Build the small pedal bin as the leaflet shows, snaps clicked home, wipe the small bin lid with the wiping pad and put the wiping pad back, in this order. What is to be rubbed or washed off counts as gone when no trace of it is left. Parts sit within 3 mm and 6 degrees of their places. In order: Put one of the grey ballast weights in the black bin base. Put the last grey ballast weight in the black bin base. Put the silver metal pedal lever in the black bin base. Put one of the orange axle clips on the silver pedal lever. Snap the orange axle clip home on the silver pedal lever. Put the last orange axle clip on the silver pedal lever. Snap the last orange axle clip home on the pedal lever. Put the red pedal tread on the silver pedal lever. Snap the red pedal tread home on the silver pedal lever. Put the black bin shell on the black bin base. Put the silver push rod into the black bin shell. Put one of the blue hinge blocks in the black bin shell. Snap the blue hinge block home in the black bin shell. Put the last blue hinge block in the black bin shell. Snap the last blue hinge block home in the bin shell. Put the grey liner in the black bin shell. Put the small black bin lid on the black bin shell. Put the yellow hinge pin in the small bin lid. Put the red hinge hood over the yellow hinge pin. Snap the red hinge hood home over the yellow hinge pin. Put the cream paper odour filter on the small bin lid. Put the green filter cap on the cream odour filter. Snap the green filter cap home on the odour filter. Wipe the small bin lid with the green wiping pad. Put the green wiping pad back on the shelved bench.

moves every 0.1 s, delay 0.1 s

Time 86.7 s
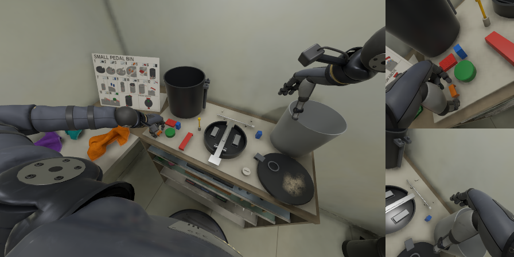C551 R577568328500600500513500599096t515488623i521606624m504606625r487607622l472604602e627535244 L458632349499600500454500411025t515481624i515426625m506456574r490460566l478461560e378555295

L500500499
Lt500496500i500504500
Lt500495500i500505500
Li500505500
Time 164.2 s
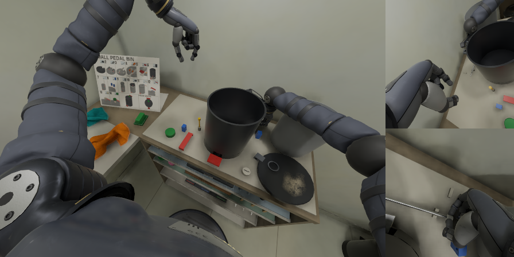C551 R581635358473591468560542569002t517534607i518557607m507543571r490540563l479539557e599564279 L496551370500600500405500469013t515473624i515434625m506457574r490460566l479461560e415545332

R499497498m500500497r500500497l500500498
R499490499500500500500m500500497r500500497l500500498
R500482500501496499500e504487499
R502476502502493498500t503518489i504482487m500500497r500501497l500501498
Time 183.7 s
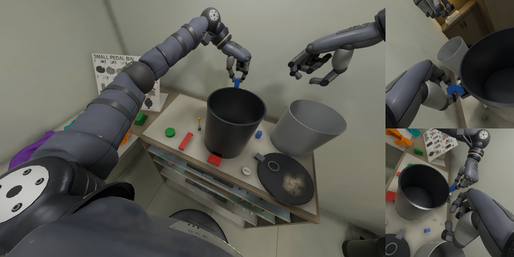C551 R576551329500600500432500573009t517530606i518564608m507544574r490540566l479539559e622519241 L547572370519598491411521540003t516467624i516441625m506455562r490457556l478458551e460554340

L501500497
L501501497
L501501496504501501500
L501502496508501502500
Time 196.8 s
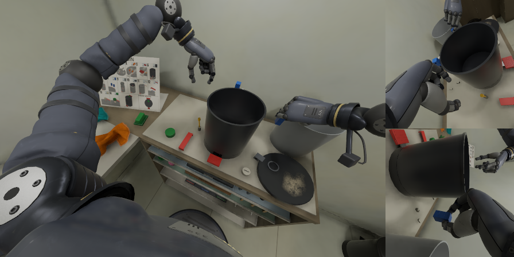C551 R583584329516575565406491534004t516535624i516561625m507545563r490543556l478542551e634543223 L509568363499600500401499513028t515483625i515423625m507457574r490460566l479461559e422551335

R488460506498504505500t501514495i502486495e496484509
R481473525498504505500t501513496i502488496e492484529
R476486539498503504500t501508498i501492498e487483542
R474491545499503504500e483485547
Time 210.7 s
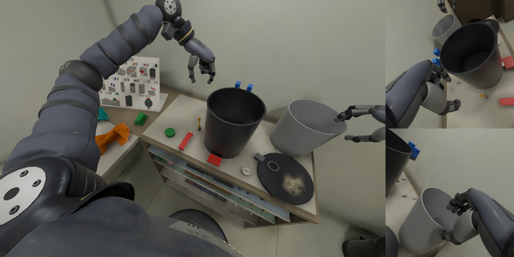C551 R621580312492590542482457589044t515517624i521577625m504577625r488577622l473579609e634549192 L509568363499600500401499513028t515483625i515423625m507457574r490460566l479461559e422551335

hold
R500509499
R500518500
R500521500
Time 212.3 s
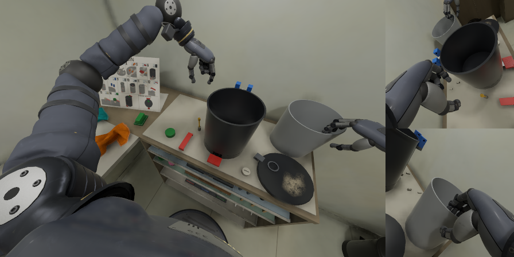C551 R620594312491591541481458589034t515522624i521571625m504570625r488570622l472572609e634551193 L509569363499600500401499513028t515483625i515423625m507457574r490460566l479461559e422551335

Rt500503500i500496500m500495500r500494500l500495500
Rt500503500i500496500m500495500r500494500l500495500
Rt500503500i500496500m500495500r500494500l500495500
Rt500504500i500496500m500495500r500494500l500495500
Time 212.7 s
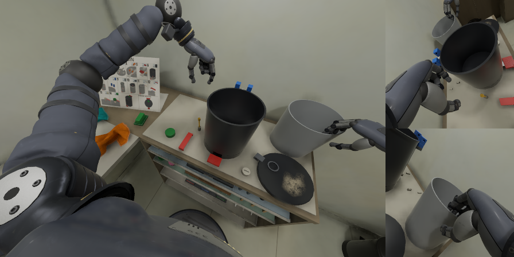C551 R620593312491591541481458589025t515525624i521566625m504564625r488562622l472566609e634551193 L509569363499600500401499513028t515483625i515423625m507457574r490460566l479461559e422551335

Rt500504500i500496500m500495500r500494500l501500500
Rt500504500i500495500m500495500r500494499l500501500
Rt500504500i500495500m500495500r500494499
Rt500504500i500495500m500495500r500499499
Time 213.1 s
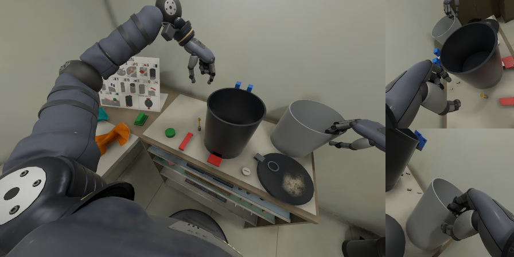C551 R620593312491591541481458589015t515529624i521561625m504558625r488556622l473565609e634551193 L509569363499600500401499513028t515483625i515423625m507457574r490460566l479461559e422551335

Rt500504500i500495500m500495500
Rt500504500i500495500m500495500
Rt499504500i500495500
Rt499504501i500494500
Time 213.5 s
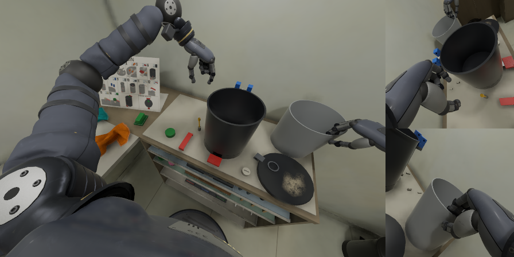C551 R620593312491591541481458589005t516534624i521555626m504552626r488555621l472565609e634551193 L509569363499600500401499513028t515483625i515423625m507457574r490460566l479461559e422551335

R500500499t500504500i500499499
Rt500501500i500499499r500501500l500499500
Rt502518493i499489495m500495497r500499500
Rt505534482i499479491m501489494r500496499l500498500
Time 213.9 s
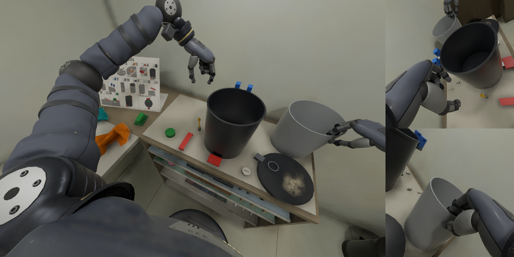C551 R620594312491591541481458589002t515536625i521554625m504551626r488556621l472565609e634551192 L509569363499600500401499513028t515483625i515423625m507457574r490460566l479461559e422551335

Rt507544472i498472486m501486492r501495498l500497499
Ri499473485r501495498
R500497500i499472485m501486492r501495498l500497500
R500489500r500496498
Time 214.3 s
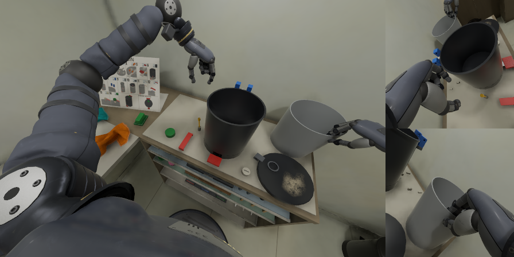C551 R620594312491591541481458589000t516540623i520552626m505550625r488553621l472562608e634551193 L509569363499600500401499513028t515483625i515423625m507457574r490460566l479461559e422551335

R500480500
R500476500t505541474l501498500
R499478500
R500487500
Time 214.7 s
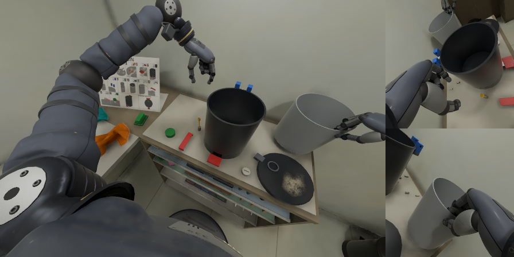C551 R620586312491591541481458589000t516540623i521552626m503549625r488552620l473560609e634550192 L509569363499600500401499513028t515483625i515423625m507457574r490460566l479461559e422551335

Ri498472484r500498499l500498500
R500499500
hold
R498497500l500498499 L499499500500501500500t500495500i500504500
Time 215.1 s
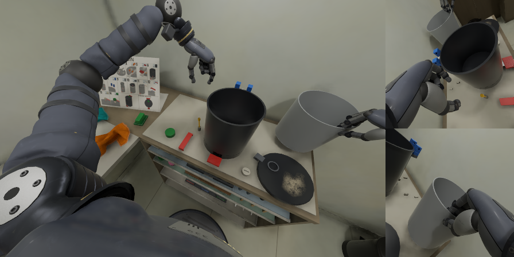C551 R620584312491591541481458589000t516540623i521552626m503549625r488552620l473558609e634550192 L509569363499600500401499513028t515483625i515423625m507457574r490460566l479461559e422551335

R494486504500497500500 L498496502500506500500t500494500i500505500
R489473508500493500500 L497493503500512500500
R485463512500490500500 L496492505500514500500t500496500i500505500
R483457515500488500500e502483524 L496492505500515500500t500495499i500505499
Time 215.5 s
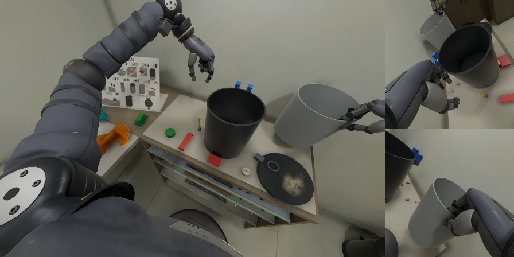C551 R617576315489591540475459588000t516540623i521552626m503549625r488552620l473557608e634548195 L508567364499600500403499525020t515478625i515428625m507457574r490460566l479461559e424551336

R481453516500487500500e501480528 L495491504500516500500t500498500i500503500
R480452515500487500500e499479530 L495491504500516500500t500494499i500505499
R481453515500488500500 L496492505500515500500t499501500i499500500
R481453515500488500500 L497492505499515500500
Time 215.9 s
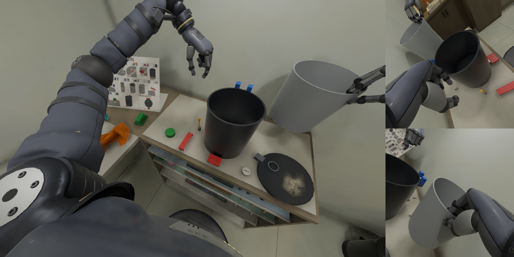C551 R609555321481591536458459581000t516540623i521552626m503549625r488552620l473557608e635539207 L506563366499600500412499547013t516473624i516433625m507457574r490460566l479461559e430549337

R481454515500487500500t504541474 L497492504500514500500
R481454515500487500500e490477536 L497493503500512500500
R478455514500487500500e487476536 L497496502500507500500t500501500
R473458512500487500500e485478534
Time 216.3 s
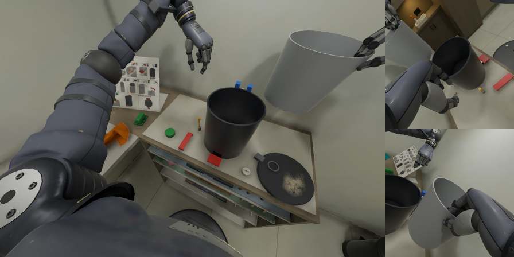C551 R600534328475592530443460572000t516540623i521552626m503549625r488552620l473557608e631530222 L505559367500600500423500563016t515475624i515432625m507457574r490460566l479461559e437546339

R463473505500487500500
R454487497500487500500
R451496492500487500500e496501515
R450498490500488500500e496502515
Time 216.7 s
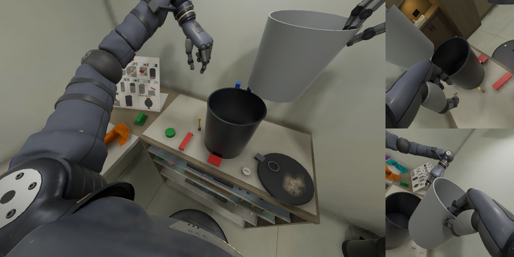C551 R582524329470592524429461559000t516540623i521552626m503549625r488552620l473557608e627523234 L505560367500600500423500564017t515476624i515431625m507457574r490460566l479461559e438546339

R449500490500488500500
R451502492500488500500e494505519
R465509494500491501500
R480516496500495501500t503541474i498471484m502487492r500499500l501499500
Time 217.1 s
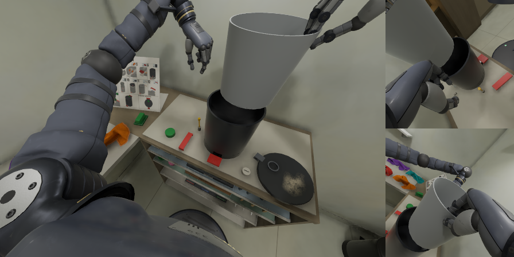C551 R560525325467593518419462545000t516540623i521552626m503549625r488552620l473557608e624524242 L505560368500600500423500564017t515476624i515431625m507457574r490460566l479461559e438546339

R493511497
R500503498
hold
hold
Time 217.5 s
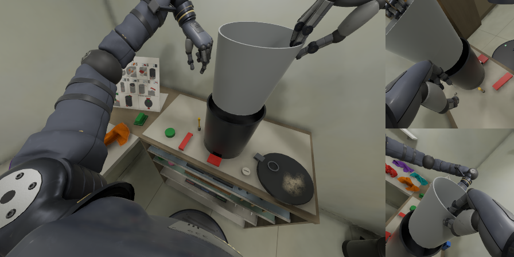C551 R557529324466593517418462543000t516540623i521552626m505549625r487552620l474558609e624527243 L505560368500600500423500564017t515476624i515431625m507457574r490460566l479461559e437546339

hold
hold
R501500500
Rt502540474r501498499l500499500
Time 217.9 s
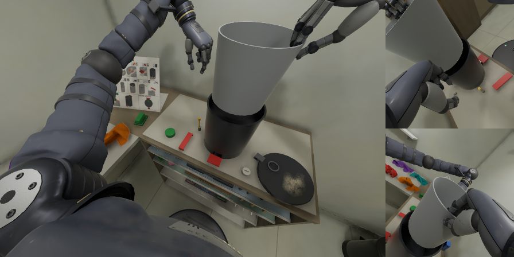C551 R557529324466593517418462543000t516540623i521552626m505549625r487552620l474557609e624527243 L505560368500600500423500564017t515476624i515431625m507457574r490460566l479461559e438546339

R500499501 L500500500
hold
hold
hold
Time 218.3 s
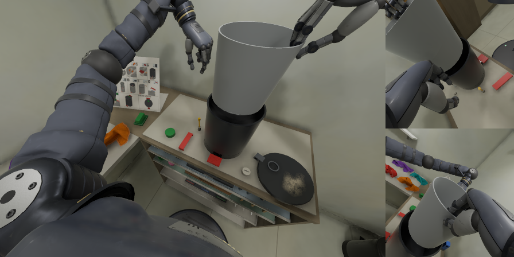C551 R557529325466593517418462543000t516540623i521552626m505549625r488552620l473558609e624527244 L505560368500600500423500564017t515476624i515431625m507457574r490460566l479461559e438546339

R500509499500499500500 L500501500500501500500
R499518498499499499500
R500525499 L500501500
R500529499
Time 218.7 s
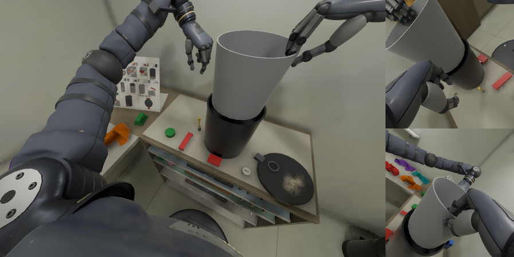C551 R557535324467593515417464543000t516540623i521552626m505549625r488552620l473558609e625529244 L505560368500600500423500564017t515476624i515431625m507457574r490460566l479461559e438546339

R500535499500500500500e506513495
R500539499e506514495
R500541499e507519495
R500542500e506519496 L502500498
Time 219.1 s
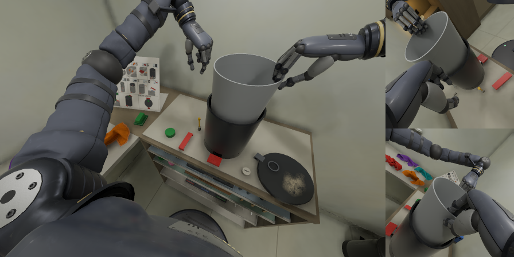C551 R557554324467593515417464543000t516540623i521552626m505549625r488552620l473558609e629537241 L505560368500600500423500564017t515476624i515431625m507457574r490460566l479461559e438546339

R500542500e505518496 L509501492
R500540500e504517497 L518500485e503498500
R500532499 L526500478
R501521499t502540475r500499500l501498499 L531500474
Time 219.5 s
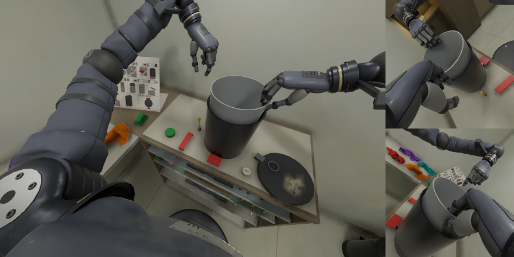C551 R557569324467593515417464543000t516540623i521552626m505549625r488552620l473558609e630543240 L511560363500600500423500564017t515476624i515431625m507457574r490460566l479461559e439546339

R501510499 L526507478
L517515485
R499499500 L507520493
L501521498
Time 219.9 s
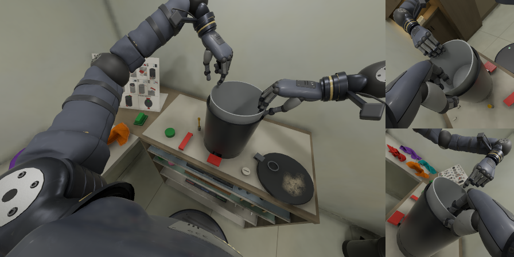C551 R557573324467593515417464543000t516540623i521552626m505549625r488552621l474557608e630546240 L520565355499600500424499564017t515476624i515431625m507457574r490460566l479461559e442548340

L499521500
L500517500
L500510500
hold
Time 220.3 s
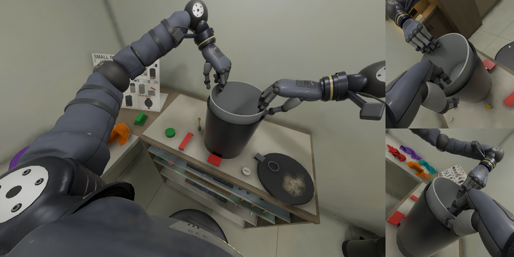C551 R557573324467593515417464543000t516540623i521552626m505549625r488552621l474557608e630546240 L521573355500600500423500564017t515476624i515431625m507457574r490460566l479461559e440553339

hold
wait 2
R501500499 L499499501
R503499498500500500500 L497499502
L497500502e497497500
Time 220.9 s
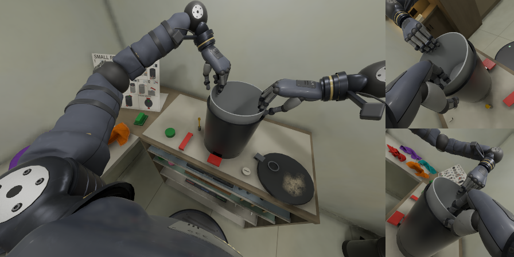C551 R557573324467593515417464543000t516540623i521552626m505549625r488552621l474557608e630546239 L520573355500600500423500564017t515476624i515431625m507457574r490460566l479461559e440554339

L497500502
L496500502
R500501500500500500500t500531484i498477489m500490495l500499500 L496500502
R502500499t499511496i500492497m500497498l500499500 L498500502i501504500
